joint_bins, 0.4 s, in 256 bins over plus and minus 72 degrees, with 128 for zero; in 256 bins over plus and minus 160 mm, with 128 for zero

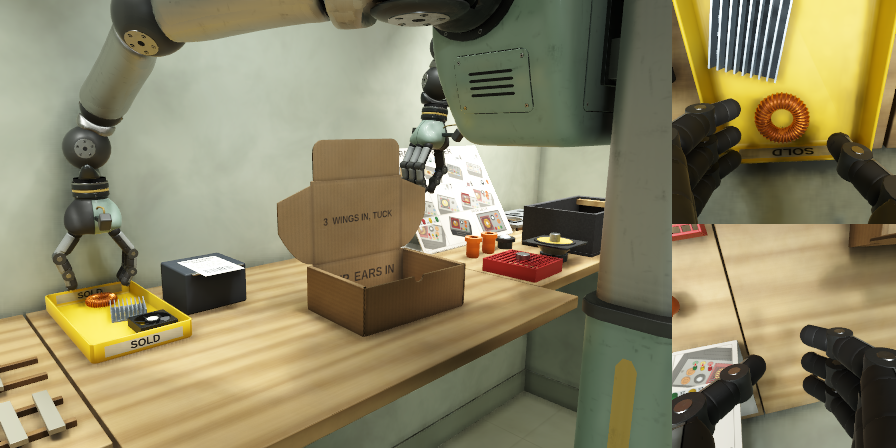R joints 114 54 -118 118 -68 11 65, 469 -241 191, 1 15 -99, 4 99 15, 27, tips 0 -24 145, 23 21 146, 0 21 146, -23 22 147. L joints 89 32 -125 44 -63 23 12, 656 428 55, 1 0 -100, 10 99 0, 68, tips 0 44 145, 23 -41 146, 0 -42 147, -23 -42 146. Torso joints 771. Base. Camera -300 655 321, 76 -62 -19, -63 -77 0

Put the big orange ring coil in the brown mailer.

128 128 128 128 128 128 128 57 128 128 128 128 128 128 128 128 128 128 128 128 121 124 127 119 133 131 127 137 128 128 128 128 128 128 128 128 128 128 128 128 128 128 128 128
